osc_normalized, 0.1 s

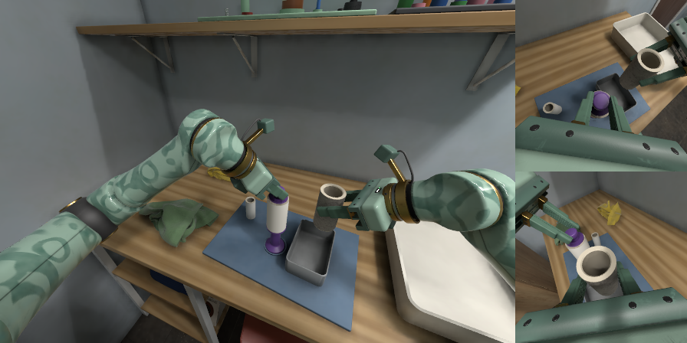R 503 -50 211, 39 71 -59, 88 -48 1, 50. L 506 67 225, 43 -51 -74, -78 -63 -2, 27. Base. Camera 163 23 509, 80 22 -56, 26 -96 0

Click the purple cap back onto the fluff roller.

[0.000, 0.000, 0.000, 0.000, 0.000, 0.000, 0.28, 0.000, -0.004, 0.031, -0.006, -0.011, 0.000, 0.99, 0.000, 0.000, 0.000]
